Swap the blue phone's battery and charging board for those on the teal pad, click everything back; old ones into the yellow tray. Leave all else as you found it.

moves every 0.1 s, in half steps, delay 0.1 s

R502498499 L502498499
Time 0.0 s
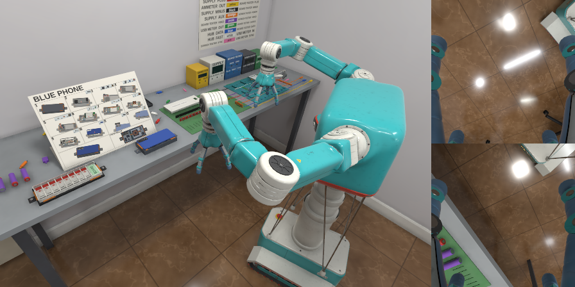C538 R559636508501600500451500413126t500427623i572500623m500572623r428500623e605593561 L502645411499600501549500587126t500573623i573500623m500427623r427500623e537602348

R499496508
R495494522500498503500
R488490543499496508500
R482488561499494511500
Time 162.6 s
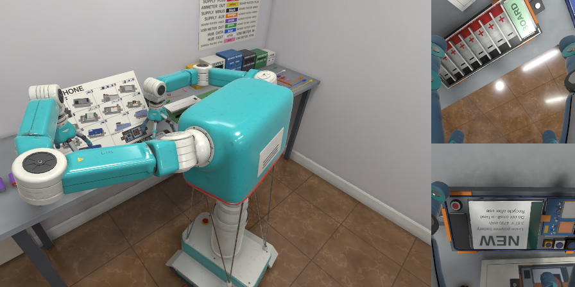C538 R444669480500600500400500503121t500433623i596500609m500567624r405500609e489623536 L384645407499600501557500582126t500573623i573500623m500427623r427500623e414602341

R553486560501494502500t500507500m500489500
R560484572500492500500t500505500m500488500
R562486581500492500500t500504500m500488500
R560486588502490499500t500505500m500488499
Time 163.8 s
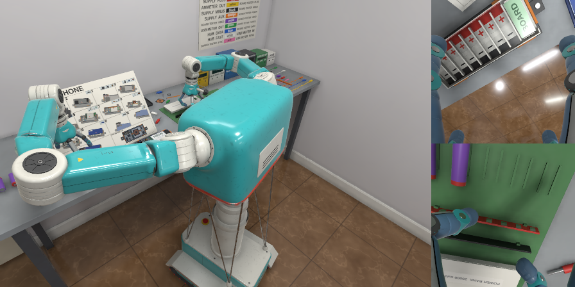C538 R477664532499600500402499479050t500462619i596500608m500525611r404500608e536619573 L384645408500600501557500582126t500573623i573500623m500427623r427500623e414602341

R549492594502482499500t500509495m500495500
R549494594500482500500t500506499m500496500
R551496595500482500500t500505500
R552498594502482499500t500505500e577470497
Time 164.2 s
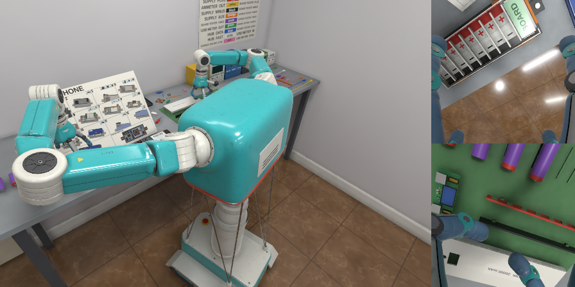C538 R487663550500600500405500468029t500474611i596500608m500517611r404500608e556615576 L384645408500600501557500582126t500573623i573500623m500427623r427500623e414602341

R553498591503484500500t500507500
R555498591501484502500
R558500592500484500500t500505500
R559500589502484499500t500504500
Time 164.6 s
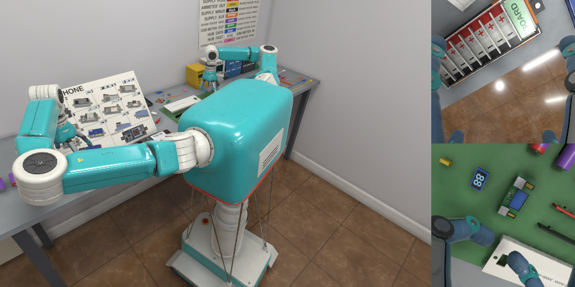C538 R499663573499600500411499455020t500481611i596500608m500515611r404500608e572609574 L384645408500600501557500582126t500573623i573500623m500427623r427500623e414602341

R560502588502484499500t500501499i499500501m500496498r501500501 L500498500
R563502585500484500500t500502500i501500500m500499500r499500500
R566502586500484500500
R568504584502486499500m500501501
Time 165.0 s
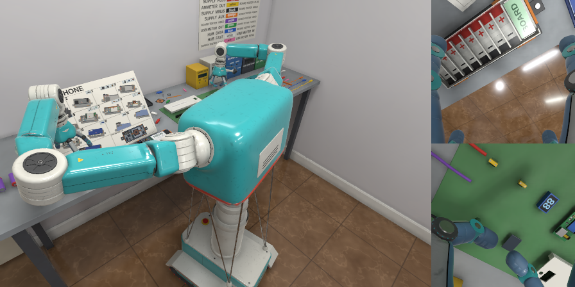C538 R512664592500600499417499444015t500484611i596500609m500513610r404500609e581605572 L384645408499600501557500582126t500573623i573500623m500427623r427500623e414602341

R566506583503486500500
R571508579503486500500m500501500
R576510572500488500500
R581512566500490500500
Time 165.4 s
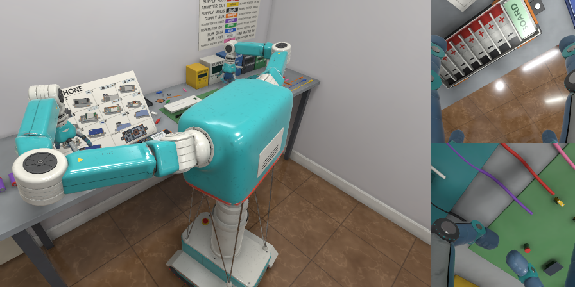C538 R527665610499600500423499436015t500485611i595500609m500514611r405500609e586604569 L384645408499600501557500582126t500573623i573500623m500427623r427500623e414602341

R584518563502490499500
R585522558502490499500
R581528553500490500500
R569536545
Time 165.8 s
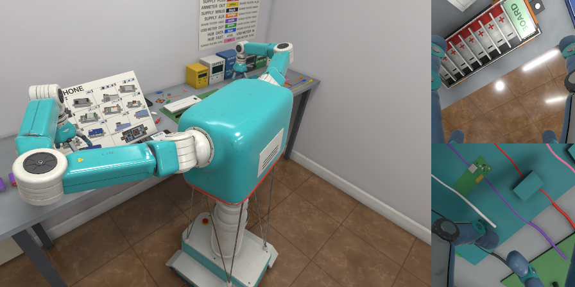C538 R544669624500600500428499430015t500485611i595500609m500514611r405500610e589604568 L384645408499600501557500582126t500573623i573500623m500427623r427500623e414602341

R555540533502496499500
R538534521502496499500
R522526511
R509514505
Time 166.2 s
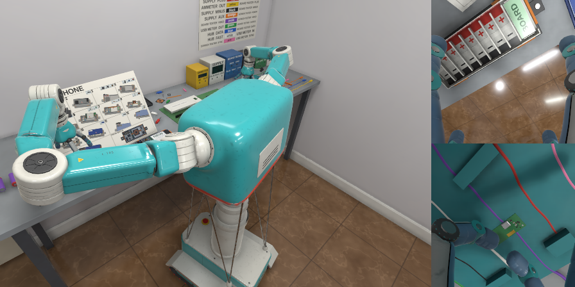C538 R557678632500600500431499427015t500485611i595500609m500514611r405500610e589608569 L384645408499600501557500582126t500573623i573500623m500427623r427500623e414602341

hold
hold
hold
R502502496
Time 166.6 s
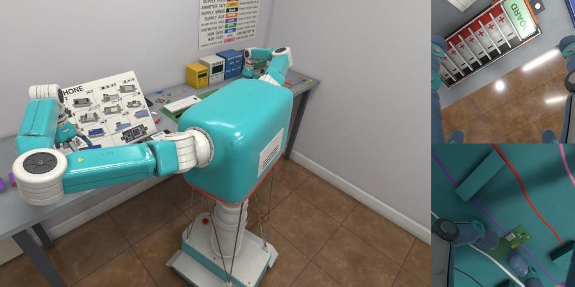C538 R558680633500600500431500427015t500485611i595500609m500514611r405500610e589610569 L384645408499600501557500582126t500573623i573500623m500427623r427500623e414602341

R502510490
R501512489e503492497
R501510492
R501508494
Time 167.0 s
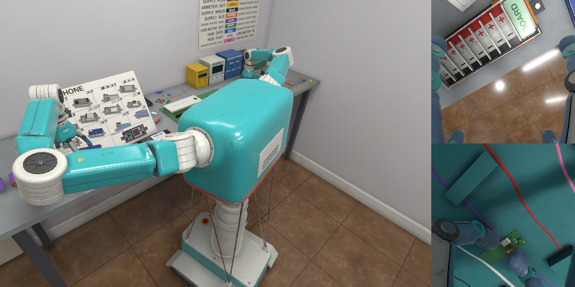C538 R558682631500600500431500427015t500485611i595500609m500514611r405500610e589609569 L384645408499600501557500582126t500573623i573500623m500427623r427500623e414602341

R502508496
R502506499
R500506500
hold
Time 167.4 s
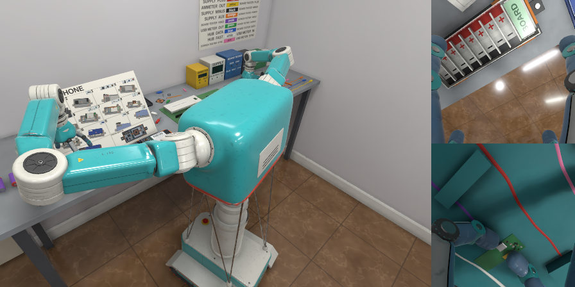C538 R558683630500600500431500427015t500486611i595500609m500514611r405500610e589609569 L384645408499600501557500582126t500573623i573500623m500427623r427500623e414602341

hold
Rt500504500i501500499m500497501r499500499
Rm500496501
Rt500504500
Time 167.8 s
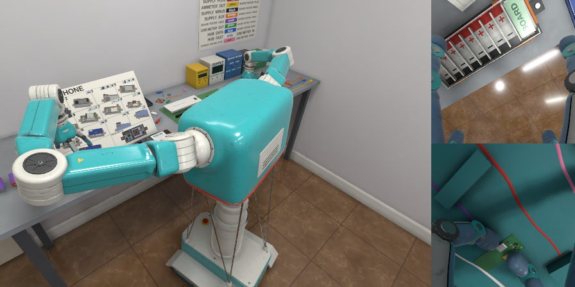C538 R558684631500600500431500427014t500486611i595500609m500514610r405500610e589609569 L384645407499600501557500582126t500573623i573500623m500427623r427500623e414602341

Rt500504500m500496501
Rt500499500m500496501
Rm500496501
Rm500496501
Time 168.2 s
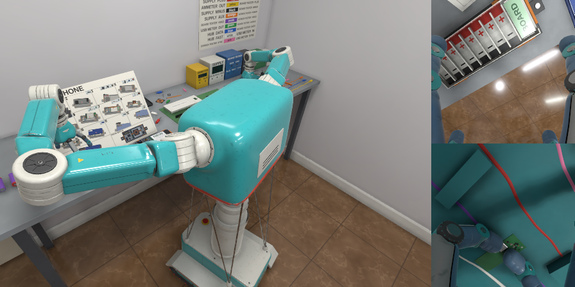C538 R558684631500600500431500428006t500490611i595500610m500509610r405500610e589609569 L384645408499600501557500582126t500573623i573500623m500427623r427500623e414602341

Rm500496501
Rm500496501
Rt500502499i500500499m500499499r499500499
Ri499500501r501500501
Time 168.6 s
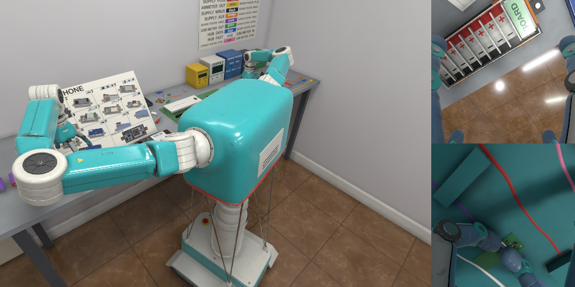C538 R558684630500600500431500427004t500488611i595500610m500505610r405500610e589609569 L384645407499600501557500582126t500573623i573500623m500427623r427500623e414602341

R504502502i498500502r502500502
R503498500i498500502r503500502
R503490500i497500502m500498499
R503484500
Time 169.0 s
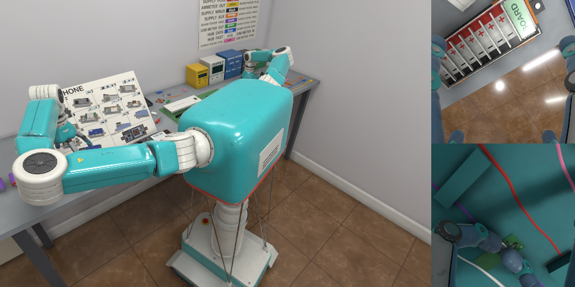C538 R558684630500600500431500428004t500489610i594500611m500506610r407500612e589609569 L384645408499600501557500582126t500573623i573500623m500427623r427500623e414602341

R500478500r504500503
R500476500i496500503r505500503
R500484500i496500503
Ri496500503
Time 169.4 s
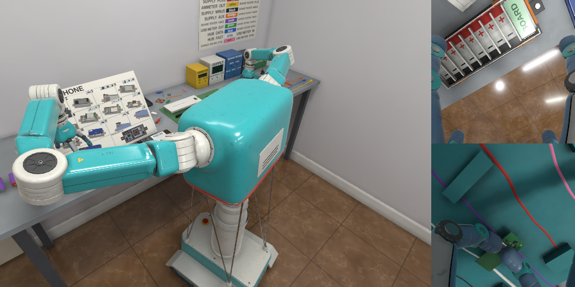C538 R558680631500600500431500427003t500489610i591500613m500506610r411500614e590607569 L384645408499600501557500582126t500573623i573500623m500427623r427500623e414602341

hold
hold
R493484495
R481470489
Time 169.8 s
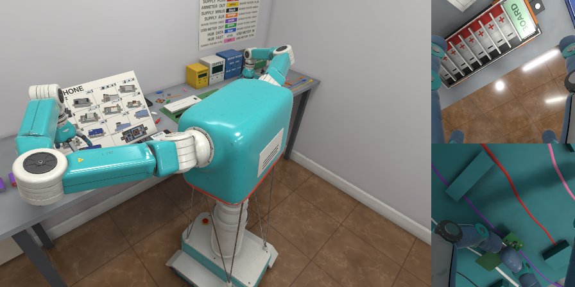C538 R558679631500600500431500427003t500489610i587500616m500506610r414500616e590607569 L384645408499600501557500582126t500573623i573500623m500427623r427500623e414602341

R461460477
R442458467
R428462455500502500500
R417466448
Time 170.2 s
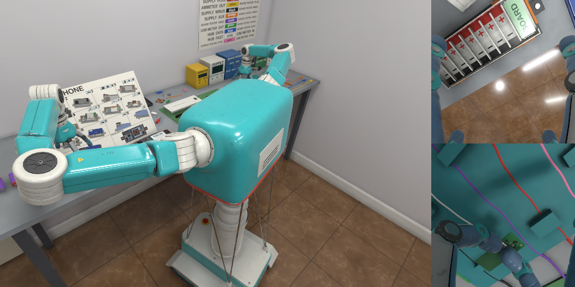C538 R550672626500600500431500427003t500489610i587500616m500506610r414500616e590604568 L384645408499600501557500582126t500573623i573500623m500427623r427500623e414602342

R417474441500502500500
R419478437
R425484429500502500500
R430486423
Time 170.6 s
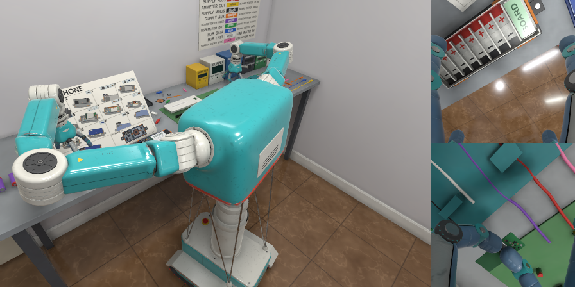C538 R532667614500600500430500428003t500489610i587500616m500506610r414500616e588603569 L384645408499600501557500582126t500573623i573500623m500427623r427500623e414602342

R432490419
R435490416
R437492415498502501500e475506510
R440492415
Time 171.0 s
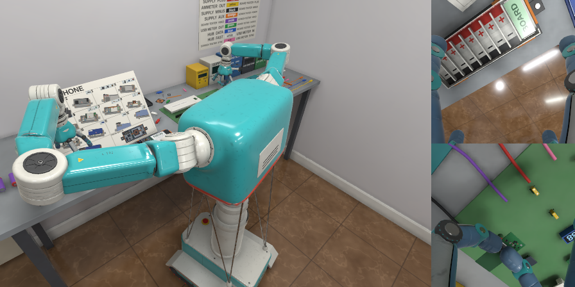C538 R517665597500600501430501429003t500489610i587500616m500506610r414500616e584605571 L384645408499600501557500582126t500573623i573500623m500427623r427500623e414602342

R441492414
R443494413
R443494410
R445494409
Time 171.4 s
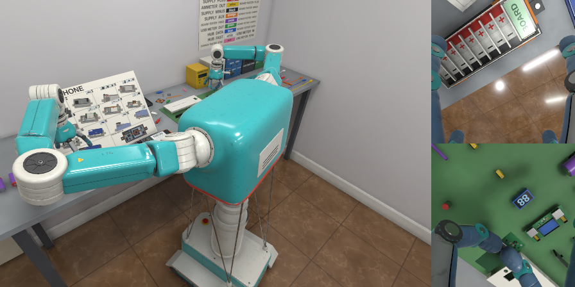C538 R504664578500600501429500430003t500489610i587500616m500506610r414500616e576608573 L384645408499600501557500582126t500573623i573500623m500427623r427500623e414603342

R447496409498502501500
R451498406
R452500405
R452500405e418518499
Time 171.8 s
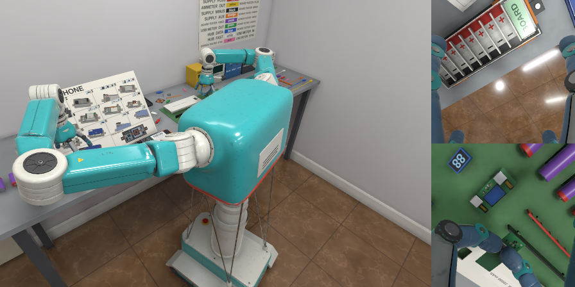C538 R492664558500600500428500430003t500489610i587500616m500506610r414500616e562614576 L384645408499600501557500582126t500573623i573500623m500427623r427500623e414603342

R452500405500502500500
R454500404
R453504407
R453504407498502501500
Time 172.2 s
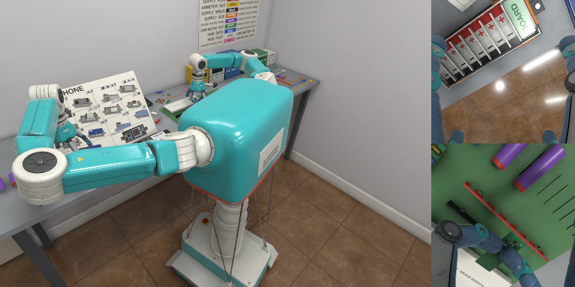C538 R482664538500600501428501431003t500489610i587500616m500506610r414500616e543618575 L384645408499600501557500582126t500573623i573500623m500427623r427500623e414602341

R454504404
R452504405
R453508407
R453510407
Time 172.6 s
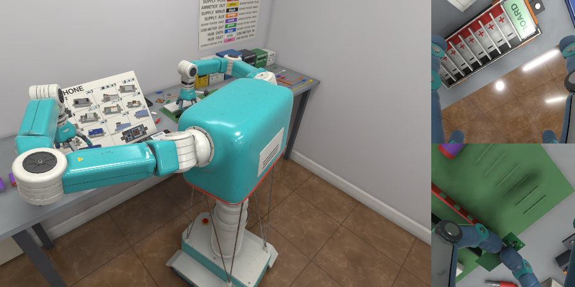C538 R471666518500600500427500431003t500489610i587500616m500506610r414500616e522622568 L384645408499600501557500582126t500573623i573500623m500427623r427500623e414602341

R452514408
R451518414
R457522427
R465524441
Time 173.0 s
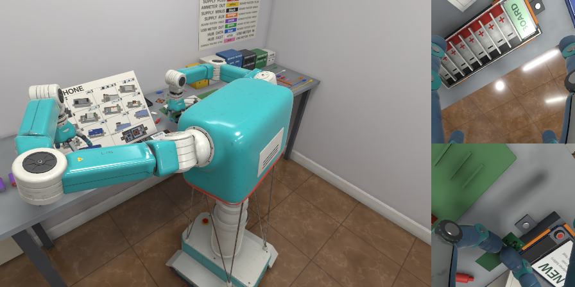C538 R460669498500600500427500431003t500489610i587500616m500506610r414500616e504625555 L384645408499600501557500582126t500573623i573500623m500427623r427500623e414602341

R475522459
R483516475
R491508489
hold
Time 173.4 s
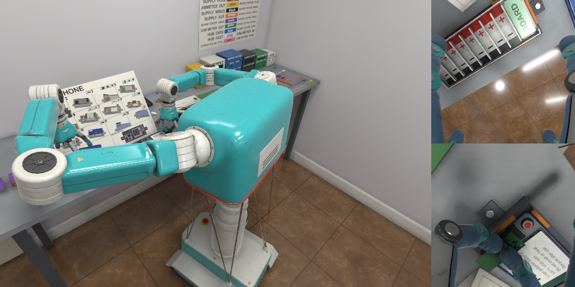C538 R454674489500600500427500431003t500489610i587500616m500506610r414500616e497628546 L384645408499600501557500582126t500573623i573500623m500427623r427500623e414602341

R502498499
hold
hold
R502500499500502500500
